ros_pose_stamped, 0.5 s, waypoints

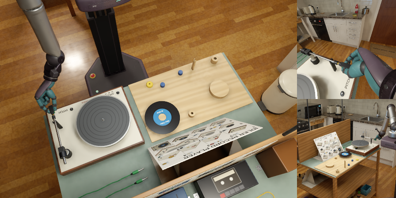R 509 -356 147, 63 7 -77, 15 -99 3, 2, tips 16 35 124, 17 61 125, 7 45 63, -10 42 56, -22 42 51. Base. Camera 1055 -77 1161, -40 13 -91, 33 94 0
pose: {position: {x: 0.5092, y: -0.3565, z: 0.1466}, orientation: {x: -0.938, y: -0.075, z: -0.338, w: 0.008}}
gripper: {position: 0.0024}
thumb: {thumb_x: 0.0162, thumb_y: 0.0355, thumb_z: 0.1244}
index: {index_x: 0.0171, index_y: 0.0609, index_z: 0.1254}
middle: {middle_x: 0.0065, middle_y: 0.0448, middle_z: 0.0626}
ring: {ring_x: -0.0104, ring_y: 0.0425, ring_z: 0.0560}
little: {little_x: -0.0220, little_y: 0.0416, little_z: 0.0512}
base: {forward: 0.0000, left: 0.0000, turn_left: 0.000}

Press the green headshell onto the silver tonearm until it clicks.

pose: {position: {x: 0.5131, y: -0.3561, z: 0.1467}, orientation: {x: -0.938, y: -0.072, z: -0.339, w: 0.008}}
gripper: {position: 0.0001}
thumb: {thumb_x: 0.0180, thumb_y: 0.0518, thumb_z: 0.1185}
index: {index_x: 0.0190, index_y: 0.0433, index_z: 0.1185}
middle: {middle_x: 0.0065, middle_y: 0.0449, middle_z: 0.0633}
ring: {ring_x: -0.0106, ring_y: 0.0427, ring_z: 0.0557}
little: {little_x: -0.0214, little_y: 0.0409, little_z: 0.0514}
base: {forward: 0.0000, left: 0.0001, turn_left: 0.000}
